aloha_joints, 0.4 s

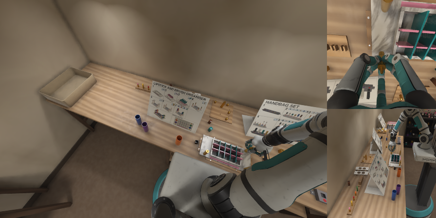R joints 35 34 121 0 25 -75, 418 -247 879, 0 0 -100, 77 64 0, 15, tips 0 -14 146, 14 -5 146, 9 13 146, -10 13 146, -14 -4 146. Torso joints 742. Base. Camera 7 211 1676, 52 20 -83, 36 -93 0
[0.605, 0.590, 2.116, 0.007, 0.438, -1.301, 0.09, 0.000, -0.014, 0.146, 0.014, -0.005, 0.146, 0.009, 0.013, 0.146, -0.010, 0.013, 0.146, -0.014, -0.004, 0.146, 0.742, 0.000, 0.000, 0.000]

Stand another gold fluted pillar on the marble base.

[0.603, 0.594, 2.112, 0.003, 0.442, -0.440, 0.00, 0.000, -0.004, 0.141, -0.001, 0.000, 0.137, 0.000, 0.003, 0.138, -0.002, -0.002, 0.137, 0.001, 0.002, 0.137, 0.742, 0.000, 0.000, 0.000]
